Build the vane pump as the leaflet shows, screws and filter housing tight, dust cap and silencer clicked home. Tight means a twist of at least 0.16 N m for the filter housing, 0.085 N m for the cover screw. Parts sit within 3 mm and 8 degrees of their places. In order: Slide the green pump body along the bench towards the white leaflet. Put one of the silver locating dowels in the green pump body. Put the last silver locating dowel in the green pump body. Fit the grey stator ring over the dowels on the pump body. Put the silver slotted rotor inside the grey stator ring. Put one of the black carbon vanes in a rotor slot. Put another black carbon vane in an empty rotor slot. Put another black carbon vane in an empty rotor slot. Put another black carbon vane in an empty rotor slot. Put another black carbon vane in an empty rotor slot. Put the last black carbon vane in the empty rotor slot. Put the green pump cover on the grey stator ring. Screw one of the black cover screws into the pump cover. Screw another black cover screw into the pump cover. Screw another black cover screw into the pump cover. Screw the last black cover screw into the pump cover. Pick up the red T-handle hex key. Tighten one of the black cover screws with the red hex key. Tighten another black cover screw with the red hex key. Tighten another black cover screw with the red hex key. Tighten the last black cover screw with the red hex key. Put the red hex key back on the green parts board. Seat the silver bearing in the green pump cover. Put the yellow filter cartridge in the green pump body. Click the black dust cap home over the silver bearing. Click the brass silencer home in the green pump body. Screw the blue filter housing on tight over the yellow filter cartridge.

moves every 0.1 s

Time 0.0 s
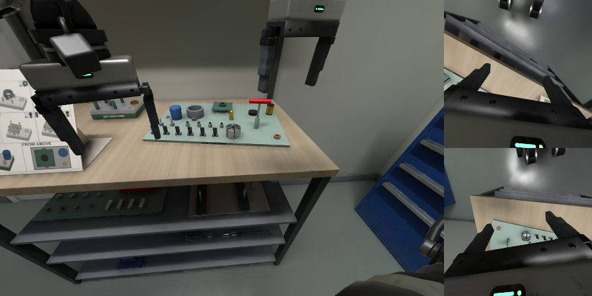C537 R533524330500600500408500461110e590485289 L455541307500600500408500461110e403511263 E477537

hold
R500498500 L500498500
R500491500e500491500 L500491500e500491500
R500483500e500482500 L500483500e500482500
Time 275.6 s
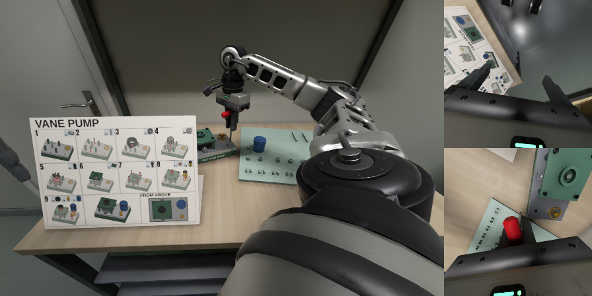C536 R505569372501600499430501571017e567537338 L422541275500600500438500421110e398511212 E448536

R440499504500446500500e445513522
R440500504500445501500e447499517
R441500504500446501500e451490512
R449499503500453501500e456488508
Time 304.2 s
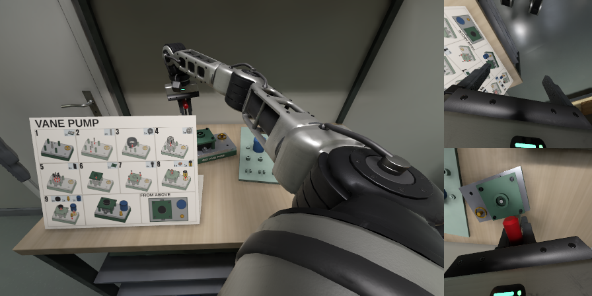C536 R466570394505600501405505469017e514529344 L422541275500600500438500421110e398511212 E448536

R500502500
R500502500
R500502500
R500502500
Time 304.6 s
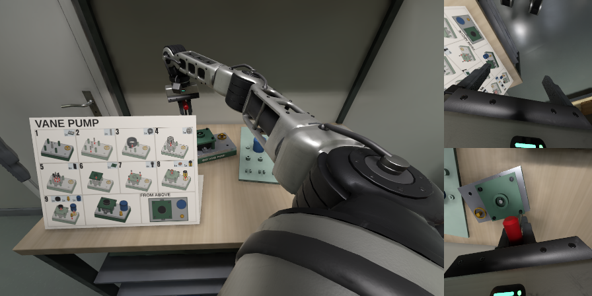C536 R465571394504600501405505469017e514529344 L422541275500600500438500421110e398511212 E448536

R500502500
R500502500
hold
hold
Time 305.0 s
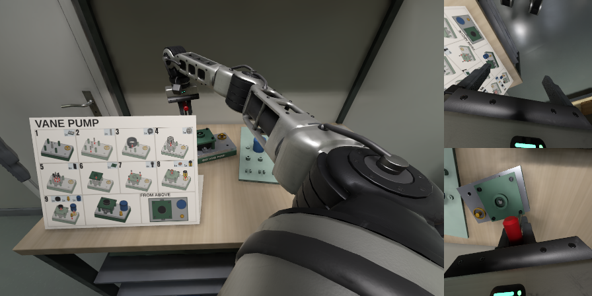C536 R465571394504600501405505469017e514530344 L422541275500600500438500421110e398511212 E448536

hold
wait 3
R500500499501524500500
R499500498501549500500
R498500498500560500500
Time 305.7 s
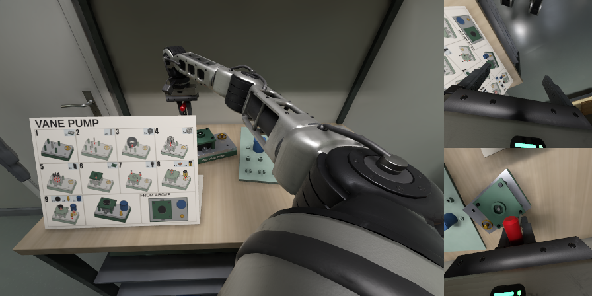C536 R465571394505600500401505514017e514530344 L422541275500600500438500421110e398511212 E448536

R498500499500560500500
R498500499500560500500
R498500500500560500500
R498500500500560500500
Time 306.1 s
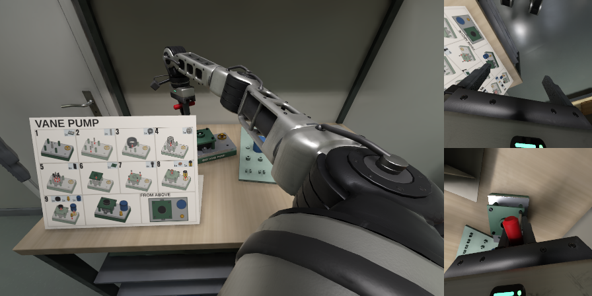C536 R464571394503600496448505585017e511530344 L422541275500600500438500421110e398511212 E448536

R498500501500561500500
R498500501500561500500
R498500502500556500500
R499500501500536500500
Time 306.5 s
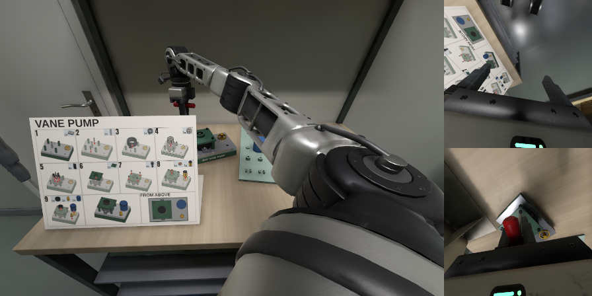C536 R463571394499600495527505596017e511530344 L422541275500600500438500421110e398511212 E448536

hold
hold
R500500500500500499500
hold
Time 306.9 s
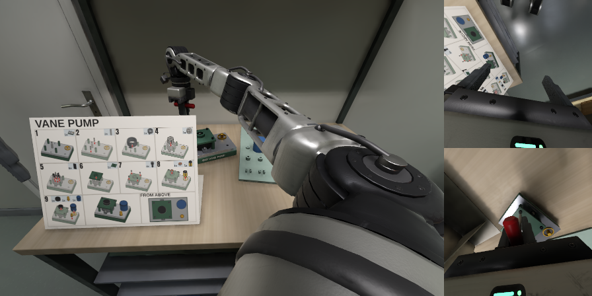C536 R463571394499600495532505594017e511530344 L422541275500600500438500421110e398511212 E448536

hold
R500500501500524500500
R500500502500544500500
R500500501500535500500
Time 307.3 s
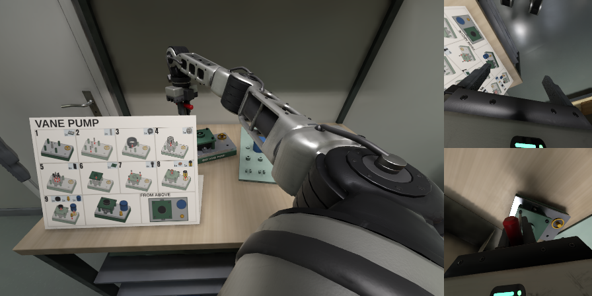C536 R463572395497600496566505575017e512531344 L422541275500600500438500421110e398511212 E448536

hold
hold
hold
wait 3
R501500499
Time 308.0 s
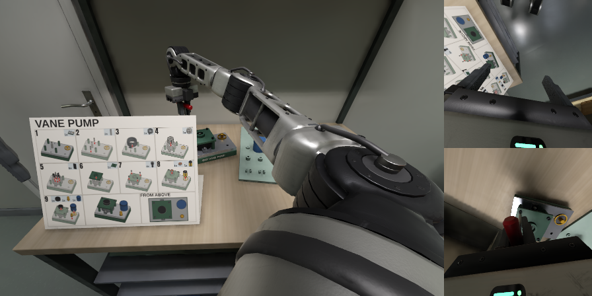C536 R463572395497600497569505572017e512531344 L422541275500600500438500421110e398511212 E448536

hold
hold
R501500501499525500500
R501500501499545500500
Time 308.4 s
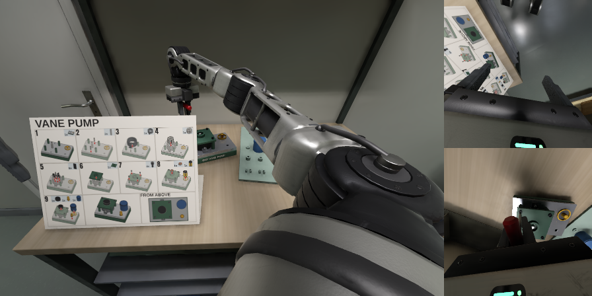C536 R463572395496600497584505554017e513531344 L422541275500600500438500421110e398511212 E448536

R501500501500535499500
R501500500500514499500
hold
hold
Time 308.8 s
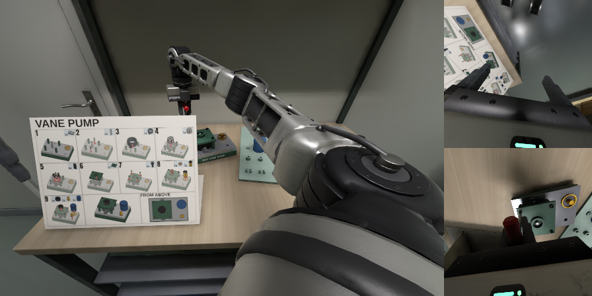C536 R463572395495600498593505536017e514532345 L422541275500600500438500421110e398511212 E448536

R501500500499515499500
R501500501499528499500
R501500500500523499500
hold
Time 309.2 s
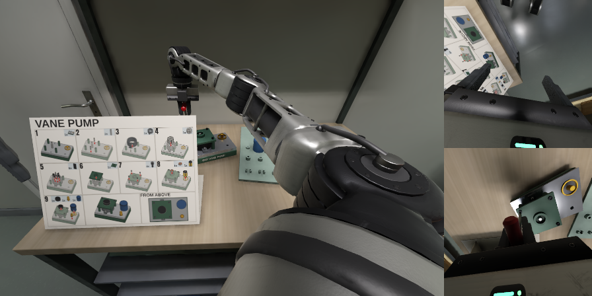C536 R463572395495600499599505510017e515532345 L422541275500600500438500421110e398511212 E448536

hold
hold
R501500500500516500500
R501501501500529500500
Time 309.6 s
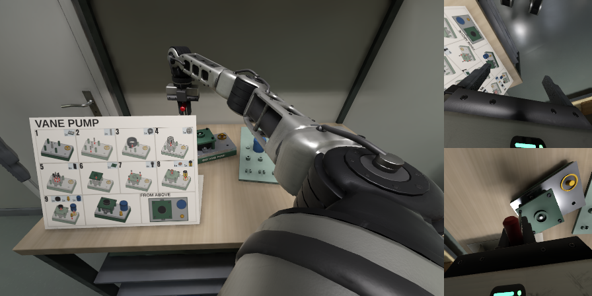C536 R464572395495600500600505495017e516532345 L422541275500600500438500421110e398511212 E448536

R501501500499523500500
hold
hold
hold
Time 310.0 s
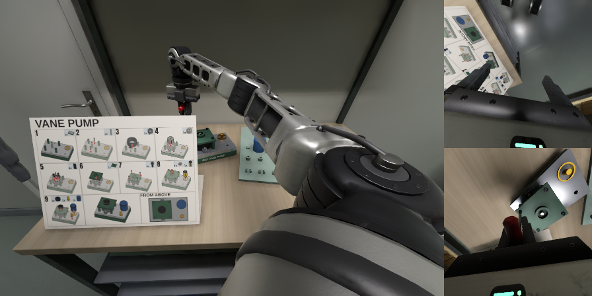C536 R464572395495600501598505482017e516532345 L422541275500600500438500421110e398511212 E448536

R500500500500494499500
R500500499500487500500
R500500500500489500500
hold
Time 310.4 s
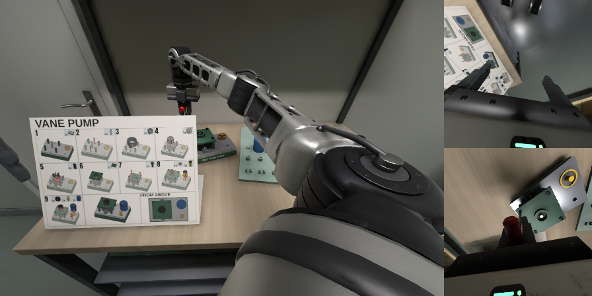C536 R464572395495600500600505495017e516532345 L422541275500600500438500421110e398511212 E448536

R500500500
hold
R501499500
R501492500
R503485499
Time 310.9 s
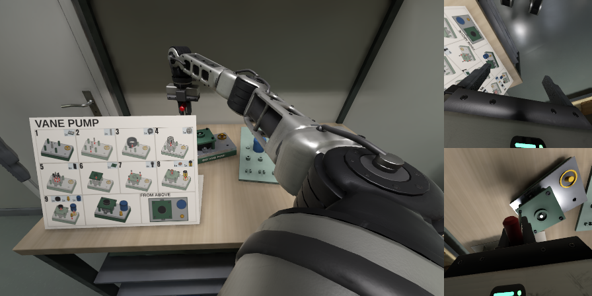C536 R464571395495600500600505495017e516532345 L422541275500600500438500421110e398511212 E448536

R518484496500505499500
R537490493500511499500
R553496491499515500500
R562500489499517500500
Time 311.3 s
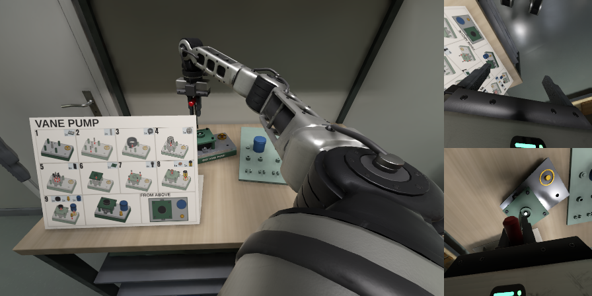C536 R477566393496600501598504481017e531533347 L422541275500600500438500421110e398511212 E448536

R565502488499518500500
R565504488499518500500
R565505488499518499500
R566505488499518499500
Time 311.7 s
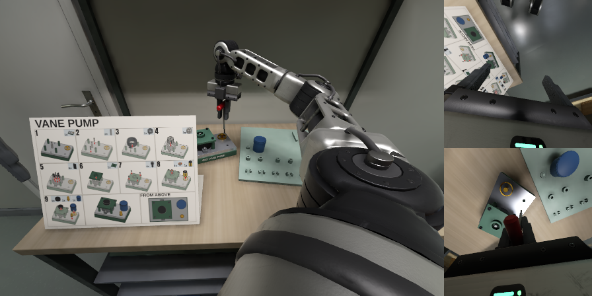C536 R504568388496600502590504456017e558535342 L422541275500600500438500421110e398511212 E448536

R566505487499518500500
R565505487499518500500
R565505488499518500500
R565505489500518499500e541494465
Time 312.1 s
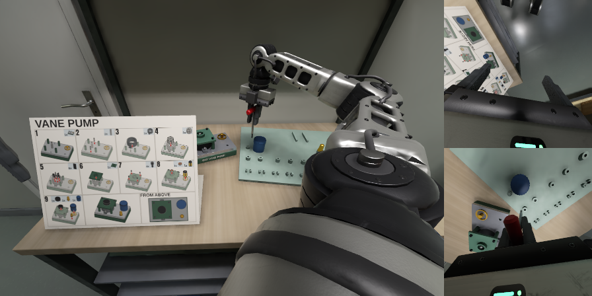C536 R532570383497600502575504434017e580532329 L422541275500600500438500421110e398511212 E448536

R565504488500518499500e536497464
R564504488500518500500e531497464
R565505488500518500500
R565505488500518500500
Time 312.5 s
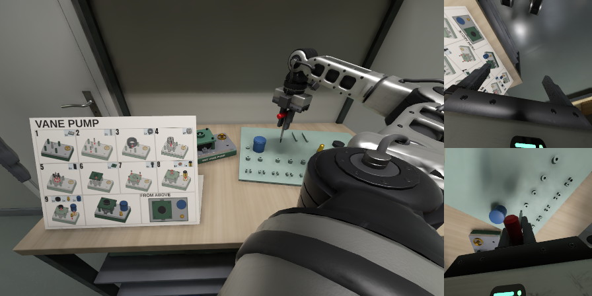C536 R560572377498600503555504417017e594531313 L422541275500600500438500421110e398511212 E448536

R565505488500518500500
R564505489500518499500e515500470
R564505489500518499500
R564505488500518500500
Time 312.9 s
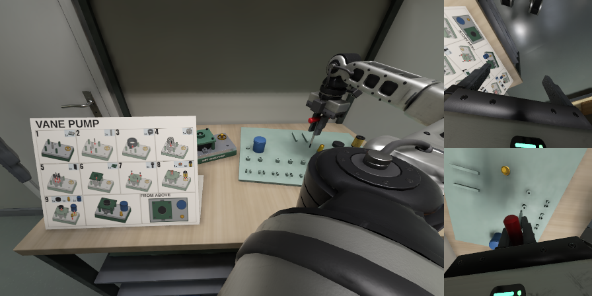C536 R587575372499600503531504405017e601530300 L422542275500600500438500421110e398511212 E448536

R565505488500518500500
R565505488501518499500e505502487
R565505489501518499500e503505493
R563505489500517500500
